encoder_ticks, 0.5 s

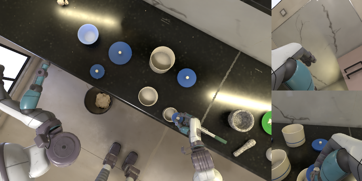R joints 44 46 -29 128 44 -67 63, 619 -105 132, 1 55 -83, 100 -1 0, 2, tips 25 43 153, 24 75 155, 9 56 79. L joints 25 141 15 139 -116 106 31, 516 463 662, 85 52 -6, 52 -85 10, 119, tips 21 13 152, 30 -130 154, 6 -130 154. Torso joints 489. Camera 589 143 1158, 5 3 -100, 48 -87 0
2546,2567,1717,3502,2548,1289,2761,2,25,43,153,24,75,155,9,56,79,2333,3651,2219,3625,725,3249,2405,119,21,13,152,30,-130,154,6,-130,154,489

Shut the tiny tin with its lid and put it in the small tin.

2505,2526,1686,3480,2467,1335,2758,0,25,52,150,25,66,152,9,56,79,2333,3651,2220,3625,725,3250,2405,119,21,13,152,30,-130,154,6,-130,154,489
